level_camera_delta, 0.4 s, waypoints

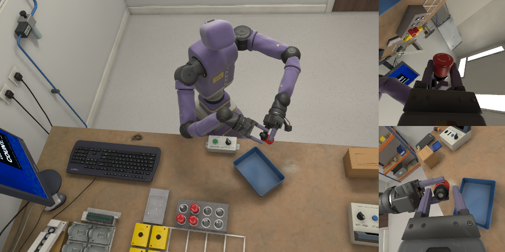R 129 1177 615, 83 43 -36, -51 30 -81, 42. L 147 1193 611, -44 18 -88, 58 -69 -43, 32. Camera 1421, -12 86 50, 99 14 0

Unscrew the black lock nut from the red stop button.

R500498501573534509500 L501500500500500500468
